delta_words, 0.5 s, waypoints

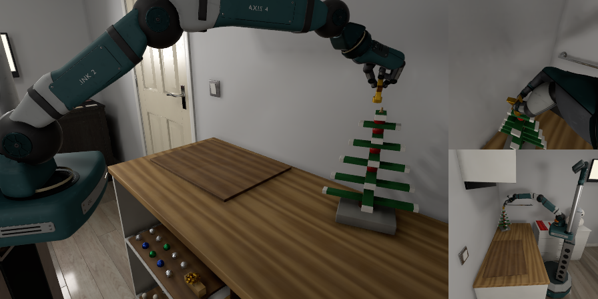R 394 113 735, 31 77 56, 87 1 -49, 3, tips 15 31 124, 16 53 125, 6 45 63. Base. Camera 1322, -1 35 94, 100 4 0

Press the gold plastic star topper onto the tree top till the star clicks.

R right 6 near 5 tipnear 1 ccw 1 close 3t502511497i502491497m500500500 B500500500
